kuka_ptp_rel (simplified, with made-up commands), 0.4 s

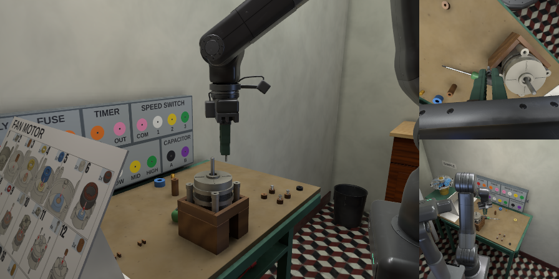R joints -8 29 97 0 55 -21, 493 -8 193, 0 -1 -100, -48 88 0, 8. Torso joints 503. Base. Camera 243 608 381, 41 -88 -24, -91 -42 -1

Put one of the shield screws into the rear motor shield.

PTP_REL {A1 -8.85, A2 2.15, A3 -8.04, A4 0.01, A5 5.90, A6 8.84}
GRIP(0.0)
